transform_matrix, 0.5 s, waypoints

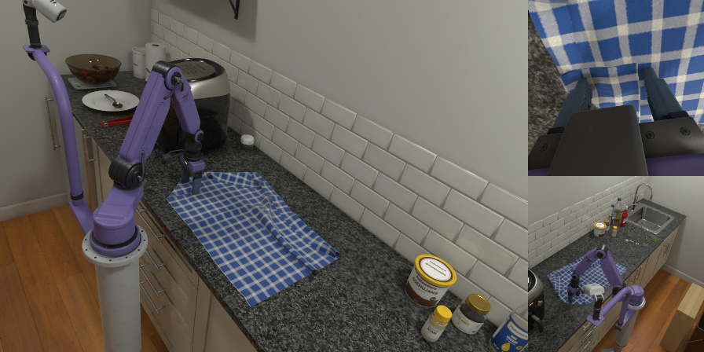R 353 213 14, 0 2 -100, 0 -100 -2, 69. Camera -245 -765 809, 60 60 -53, 77 -62 16
matrix: 1.000 -0.002 0.001 0.353 -0.002 -1.000 0.015 0.213 0.001 -0.015 -1.000 0.014; gripper: 0.069

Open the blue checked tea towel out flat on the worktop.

matrix: 1.000 -0.002 -0.001 0.352 -0.002 -1.000 0.014 0.222 -0.001 -0.014 -1.000 0.012; gripper: 0.080
